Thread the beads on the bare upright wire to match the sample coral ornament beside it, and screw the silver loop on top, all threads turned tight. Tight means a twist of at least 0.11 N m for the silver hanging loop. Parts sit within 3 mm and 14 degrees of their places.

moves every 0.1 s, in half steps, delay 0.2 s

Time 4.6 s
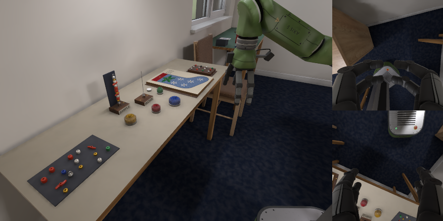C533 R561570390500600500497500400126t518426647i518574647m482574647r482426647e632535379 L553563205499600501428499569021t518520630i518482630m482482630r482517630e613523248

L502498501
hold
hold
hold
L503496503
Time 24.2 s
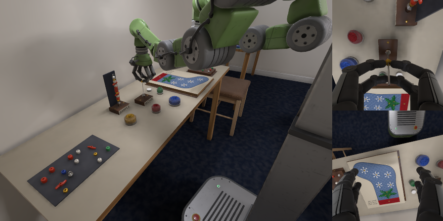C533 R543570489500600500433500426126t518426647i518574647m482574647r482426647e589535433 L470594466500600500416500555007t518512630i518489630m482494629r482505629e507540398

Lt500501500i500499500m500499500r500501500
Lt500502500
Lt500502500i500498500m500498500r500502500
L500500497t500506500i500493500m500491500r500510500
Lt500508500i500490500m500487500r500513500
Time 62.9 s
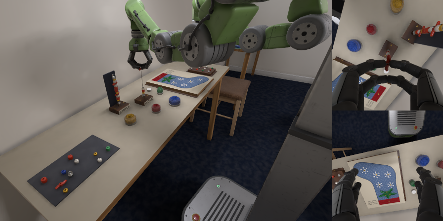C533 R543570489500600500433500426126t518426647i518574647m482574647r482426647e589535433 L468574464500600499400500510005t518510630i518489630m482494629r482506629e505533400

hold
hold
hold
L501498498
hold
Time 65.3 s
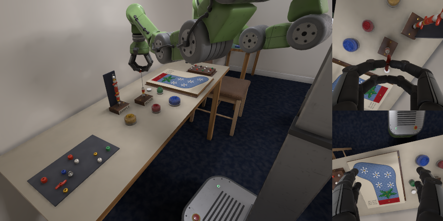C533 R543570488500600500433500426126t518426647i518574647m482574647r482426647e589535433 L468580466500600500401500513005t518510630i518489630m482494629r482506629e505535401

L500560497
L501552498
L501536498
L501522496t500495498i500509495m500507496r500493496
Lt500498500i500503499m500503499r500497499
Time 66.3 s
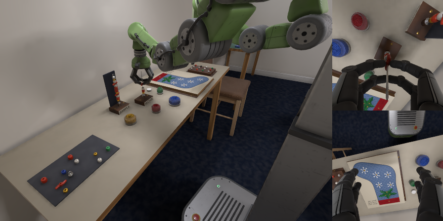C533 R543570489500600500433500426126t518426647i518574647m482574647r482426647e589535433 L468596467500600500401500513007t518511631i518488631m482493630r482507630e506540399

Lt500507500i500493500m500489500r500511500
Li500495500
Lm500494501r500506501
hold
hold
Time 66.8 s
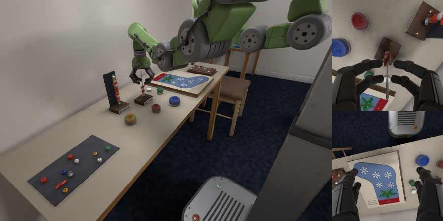C533 R543570489500600500433500426126t518426647i518574647m482574647r482426647e589535433 L468596467500600500401500513022t518519630i518481631m482482630r482518630e506540399

Lr500501500
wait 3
L503480497
L503458497
L501436498
L501424493
L500418476500498500500
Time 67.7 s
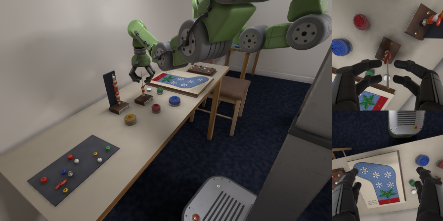C533 R543570489500600500433500426126t518426647i518574647m482574647r482426647e589535433 L468591466500600500401500513023t518520630i518481631m482481631r482519631e505538400

L500430450500496500500
L502464420498494499500
L502498399498492499500
L498522388498492499500
L493530389498494499500
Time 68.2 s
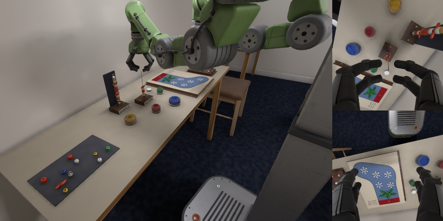C533 R543570489500600500433500426126t518426647i518574647m482574647r482426647e589535433 L468576455499600501400499510023t518520630i518481631m482481631r482520631e507539390

L486534390498494499500
L478536394498494499500
L469538397496494499500
L462538399496494499500
L457538403497494500500
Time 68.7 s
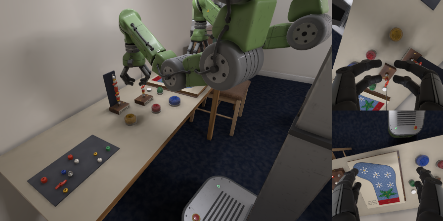C533 R543570488500600500433500426126t518426647i518574647m482574647r482426647e589535433 L465582430499600502400499505023t518520630i518481631m482481631r482520631e512547374

L453538404500492500500
L450536407500492500500
L449536409499494502500
L449536409499494502500
L450536407499494502500
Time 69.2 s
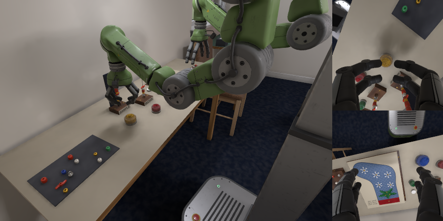C533 R543570488500600500433500426126t518426647i518574647m482574647r482426647e589535433 L452593403500600501400500498023t518520630i518481631m482481631r482520631e512554360

L450534407499494502500
L452536409499494502500
L452534412499494502500
L455534420499492502500
L465536439499492502500
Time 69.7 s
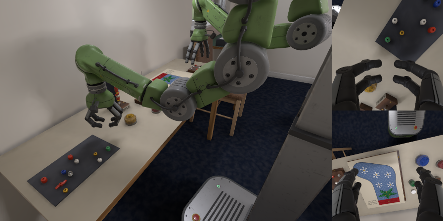C533 R543570488500600500433500426126t518426647i518574647m482574647r482426647e589535433 L440602382500600501400500493023t518520630i518481631m482481631r482520631e510557354

L478538458499494502500
L490530478
L497520492
L501508498
L503502500500500500500
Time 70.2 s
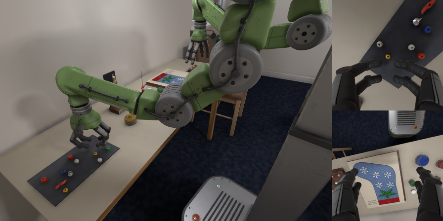C533 R542570488500600500433500426126t518426647i518574647m482574647r482426647e589535433 L432611367500600500401500488023t518520630i518481631m482481631r482520631e506559351

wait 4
L503498500
hold
hold
hold
L503510500
L503522500
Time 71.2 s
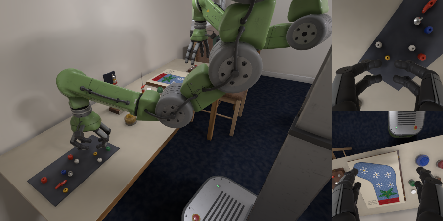C533 R543570488500600500433500426126t518426647i518574647m482574647r482426647e589535433 L432613367500600500401500488023t518520630i518481631m482481631r482520631e506559350

L503532500
L502536501
L502530501
L501518498
hold
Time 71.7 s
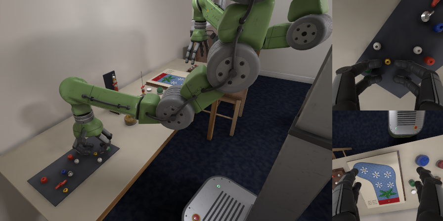C533 R543570488500600500433500426126t518426647i518574647m482574647r482426647e589535433 L432620368500600500401500488023t518520630i518481631m482481631r482520631e507561350

hold
L503500500t500497500i500503500m500503500r500497500
Lt500495500i500505500m500505500r500495500
Li500505500m500505500
Lt500496500i500505500m500505500r500495500
Li500505500m500505500r500495500
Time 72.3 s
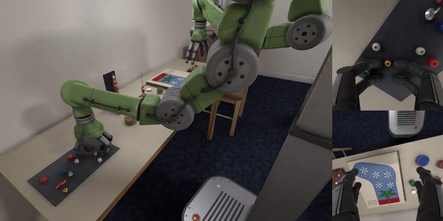C533 R543570488500600500433500426126t518426647i518574647m482574647r482426647e589535433 L432621368500600500401500488016t518516630i518484630m482484630r482516630e507561350

Lt500497500i500505500m500505500r500495500
Lt500502500i500499500m500505500r500495500
Li500499500m500505500r500495500
Lm500505500r500495500
Lt500499500m500502500r500498500
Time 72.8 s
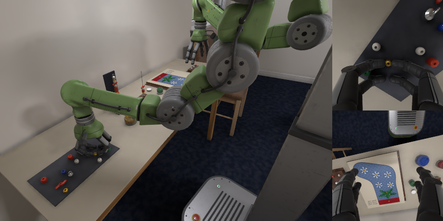C533 R543570488500600500433500426126t518426647i518574647m482574647r482426647e589535433 L432621368500600500401500488010t518514631i518488631m482490630r482510630e507561350

Lt500495499i500505498m500504498r500496498
Lt500492497i500510495m500508495r500492495
Lt500491495i500513493m500511492r500489492
Lt500492496r500489493
Li500513493m500511493
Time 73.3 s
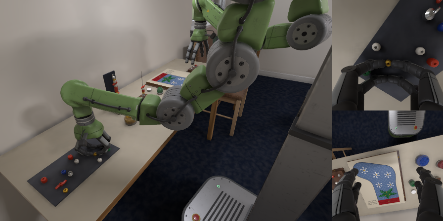C533 R543570488500600500433500426126t518426647i518574647m482574647r482426647e589535433 L432621368500600500401500488008t518513630i518489630m482494630r482506630e507561350

Li500513494
hold
L501498498
L501482498
L502462501
L505440510500506500500
L512428520500514500500
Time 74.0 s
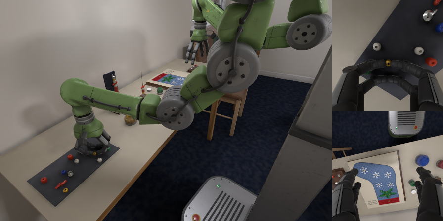C533 R543570488500600500433500426126t518426647i518574647m482574647r482426647e589535433 L432619368500600500401500488007t518513630i518489631m482494629r482506629e507561350

L525434548500518500500
L538448575500518500500
L548462591500518500500
L550466595500518500500
L548468594501516498500
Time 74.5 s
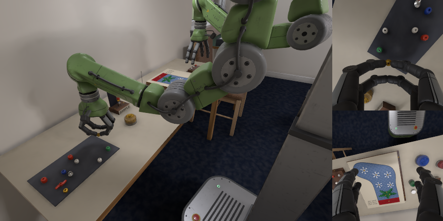C533 R543570488500600500433500426126t518426647i518574647m482574647r482426647e589535433 L438604379499600500400499500007t518513630i518489631m482494629r482506629e508558353

L548468594501516498500
L548470594501518498500
L547468596501518498500
L547468596501518498500
L546468594501518498500
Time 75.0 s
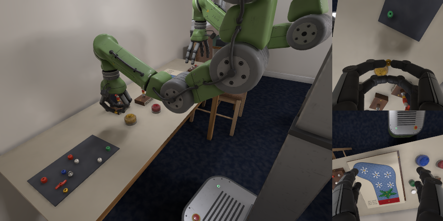C533 R543570488500600500433500426126t518426647i518574647m482574647r482426647e589535433 L451595407499600500402499518007t518513630i518489631m482494629r482506629e511554363

L546466594500518500500
L543462595500516500500
L538460593501516498500
Re499502502 L534456595503518500500e490456557
L529452596503518500500
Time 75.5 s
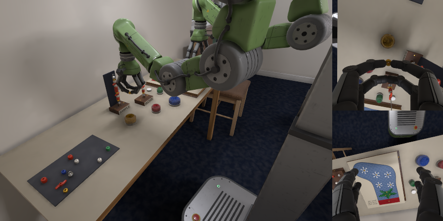C533 R543570488500600500433500426126t518426647i518574647m482574647r482426647e589535433 L462586432500600499406500533007t518513630i518489631m482494629r482506629e510547376

L524450595503518500500
L520454591502518501500
L518460587502518501500
L516478574501516498500
L512494557501516498500
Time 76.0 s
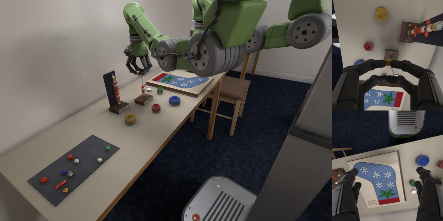C533 R543570489500600500433500426126t518426647i518574647m482574647r482426647e589535433 L468575457499600499412500548007t518513630i518489631m482494629r482506629e507534394

L507504535503510500500
L503508515
L503506503
hold
hold
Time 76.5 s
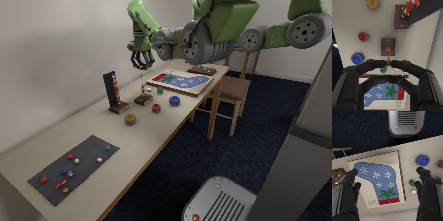C533 R543570489500600500433500426126t518426647i518574647m482574647r482426647e589535433 L470575466500600500416500554007t518513630i518489631m482494629r482506629e506531400

L500500497
hold
L498502496
L500504494
L500506494
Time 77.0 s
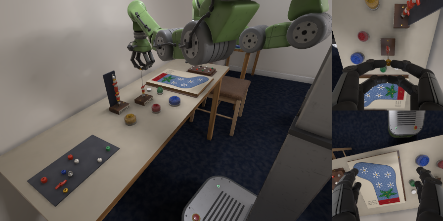C533 R543570489500600500433500426126t518426647i518574647m482574647r482426647e589535433 L470576466500600500416500554007t518513630i518489631m482494629r482506629e506531400

L501506496
L500508497
L500508497
hold
hold
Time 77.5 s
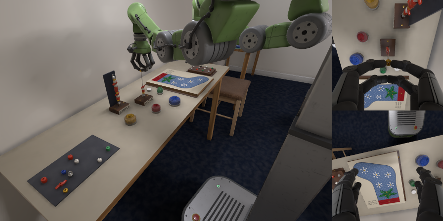C533 R543570488500600500433500426126t518426647i518574647m482574647r482426647e589535433 L470578466500600500416500554007t518513630i518489631m482494629r482506629e506533399

hold
hold
Li500513492
L501500496
L500500494
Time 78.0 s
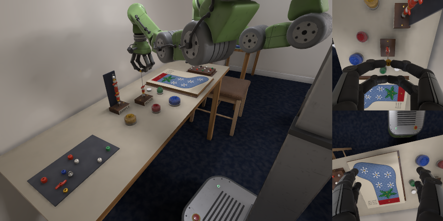C533 R543570489500600500433500426126t518426647i518574647m482574647r482426647e589535433 L470578466500600500416500554007t518513630i518489631m482494629r482506629e506533399

hold
hold
L500510497
L500526497
L500546497
L500556497
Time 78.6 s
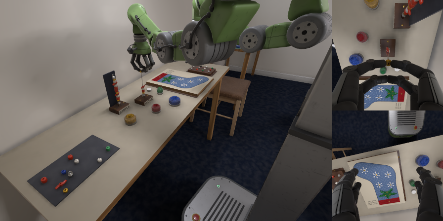C533 R543570489500600500433500426126t518426647i518574647m482574647r482426647e589535433 L470580466500600500416500554007t518512630i518489631m482494629r482506629e506534399

L500560497
L500552497
L500536497
L500520497t500494497i500510494m500509495r500491495
L500510497t500498499i500504498m500503499r500497499
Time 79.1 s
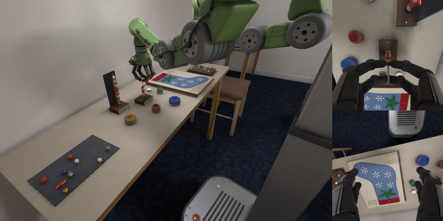C533 R543570489500600500433500426126t518426647i518574647m482574647r482426647e589535433 L470593466500600500416500554007t518512630i518489631m482494629r482506629e507538398

Lt500501500i500499500m500499500r500501500
Lt500502500
Lt500503500i500498500m500498500r500502500
Lt500505500i500494500m500491500r500508500
Lt500508500i500490500m500487500r500513500
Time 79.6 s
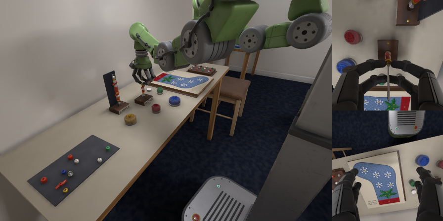C533 R543570489500600500433500426126t518426647i518574647m482574647r482426647e589535433 L470596466500600500416500554008t518513630i518489631m482493630r482507630e507540398

Lt500505500i500492500
Lm500493501
Lr500503501
hold
Lm500499500
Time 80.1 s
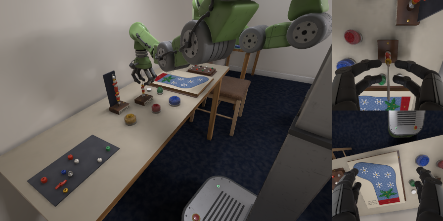C533 R543570489500600500433500426126t518426647i518574647m482574647r482426647e589535433 L470596466500600500416500554026t518521631i518479631m482480631r482520630e507540398

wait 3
L500480497
L500458497
L500434497
L501422493
L498420475500502500500
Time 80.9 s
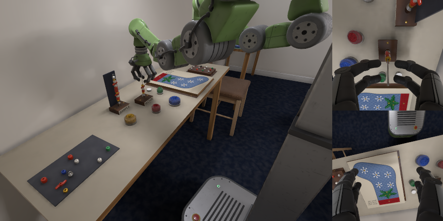C533 R543570489500600500433500426126t518426647i518574647m482574647r482426647e589535433 L470589466500600501416500554026t518521631i518479631m482479631r482521631e507537398

L493432449497504500500
L485462419498506499500
L479494398498506499500
L477516388498506499500
L477522388497506500500
